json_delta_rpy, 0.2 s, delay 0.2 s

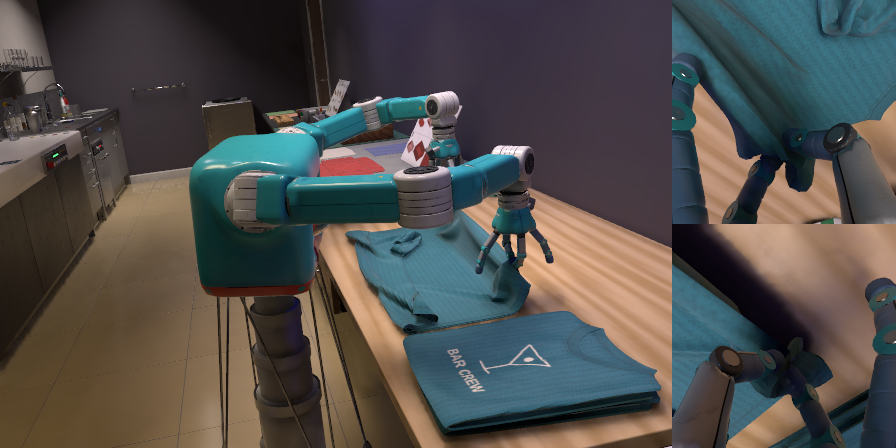R 542 -180 881, 0 0 -100, 16 -99 0, 0, tips 0 -9 121, 75 0 122, 0 4 118, -75 0 122. L 468 270 955, -1 0 -100, -98 -22 1, 0, tips 0 8 120, 76 0 122, 0 -6 119, -83 0 119. Base. Camera 261 -1361 1357, -6 96 -29, 99 3 -11

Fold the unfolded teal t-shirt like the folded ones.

{"right": {"position": {"x": -10.1, "y": -2.0, "z": -4.3}}, "left": {"position": {"x": -18.8, "y": -3.3, "z": -7.3}}}
